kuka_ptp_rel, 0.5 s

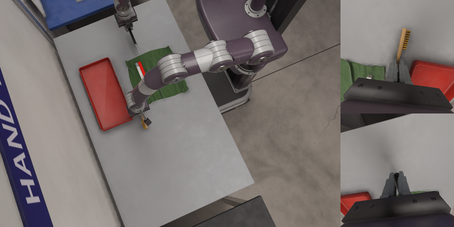R joints 11 45 26 94 0 14 -100, 435 -259 72, 1 0 -100, -100 1 -1, 12. L joints -5 78 -5 77 0 30 -86, 542 146 21, 0 0 -100, 100 0 0, 8. Torso joints 795. Base. Camera 524 512 1462, -7 -21 -98, -92 39 -1

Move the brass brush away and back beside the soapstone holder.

R: PTP_REL {A1 -0.02, A2 0.01, A3 -0.03, A4 -0.03, A5 -0.05, A6 0.06, A7 0.07}
R: GRIP(6.8)
L: PTP_REL {A1 -9.07, A2 -10.72, A3 4.08, A4 14.04, A5 0.08, A6 -7.43, A7 8.97}
L: GRIP(0.0)
